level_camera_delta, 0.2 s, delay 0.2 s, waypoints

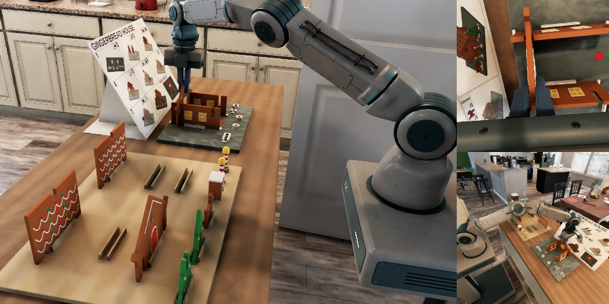R -113 400 1154, 0 100 0, 98 0 -17, 6. Base. Camera 513, 3 47 88, 100 -6 0

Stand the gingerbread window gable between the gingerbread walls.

R500500500500500500516 B500500500
